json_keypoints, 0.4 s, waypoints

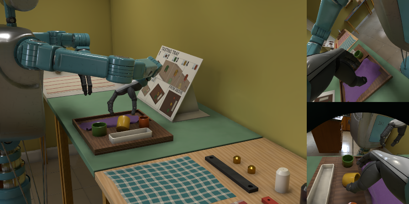R 375 -330 894, -38 -36 -85, -70 72 0, 71, tips 15 4 124, 21 89 125, 4 90 125. L 320 -138 952, 1 -2 -100, 31 95 -1, 43, tips 15 -18 124, 21 -76 125, 4 -76 125. Base. Camera -462 -1595 1400, 59 75 -30, 78 -62 -2
{"right": {"points": [420.5, -286.7, 996.1, 406.6, -362.9, 893.8, 343.6, -297.8, 894.0], "thumb": [15.0, 4.0, 124.2], "index": [21.2, 89.4, 125.0], "middle": [3.9, 89.8, 125.4]}, "left": {"points": [319.6, -136.3, 1072.4, 330.3, -108.8, 951.9, 310.7, -168.1, 952.8], "thumb": [15.2, -18.2, 124.2], "index": [21.0, -75.9, 125.1], "middle": [4.2, -75.5, 125.3]}, "base": [0.0, 0.0, 0.000]}

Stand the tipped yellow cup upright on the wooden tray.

{"right": {"points": [421.1, -286.9, 956.3, 405.8, -361.7, 854.1, 345.7, -299.5, 854.2], "thumb": [15.1, 6.4, 124.8], "index": [21.2, 87.2, 125.6], "middle": [3.9, 88.0, 125.5]}, "left": {"points": [320.0, -136.4, 1071.8, 330.7, -108.7, 951.3, 311.1, -168.2, 952.3], "thumb": [15.1, -18.3, 124.2], "index": [21.1, -75.8, 125.2], "middle": [3.9, -75.9, 124.5]}, "base": [0.0, 0.1, 0.000]}
